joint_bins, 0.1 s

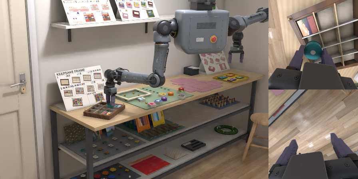R joints -36 106 15 102 -66 9 111, 389 -533 304, 0 0 -100, 0 -100 0, 94. L joints -7 3 43 98 56 -98 13, 219 553 88, 0 -1 -100, 93 36 0, 49. Torso joints 669. Base. Camera -2161 1072 908, 92 -27 -28, -28 -96 1

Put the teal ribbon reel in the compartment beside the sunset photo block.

128 128 128 128 128 128 128 255 130 127 130 126 127 131 126 105 128 128 128 128
